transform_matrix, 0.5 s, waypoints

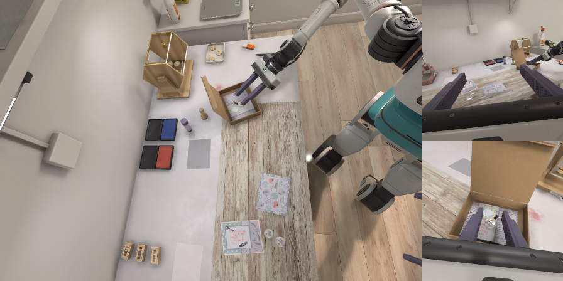R 334 -557 53, 78 -24 -57, -30 -95 0, 44. L 392 76 252, 41 -91 -8, -91 -41 4, 128. Camera 653 -155 826, -11 -41 -91, -74 64 -20
right matrix: 0.545 -0.300 0.783 0.334 -0.174 -0.954 -0.245 -0.557 0.820 -0.003 -0.572 0.053; gripper: 0.044
left matrix: 0.071 -0.911 0.406 0.392 -0.050 -0.410 -0.911 0.076 0.996 0.044 -0.075 0.252; gripper: 0.128

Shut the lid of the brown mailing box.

right matrix: 0.542 -0.305 0.783 0.380 -0.173 -0.952 -0.251 -0.591 0.823 0.001 -0.568 0.153; gripper: 0.005
left matrix: 0.072 -0.911 0.406 0.392 -0.051 -0.410 -0.911 0.076 0.996 0.045 -0.076 0.252
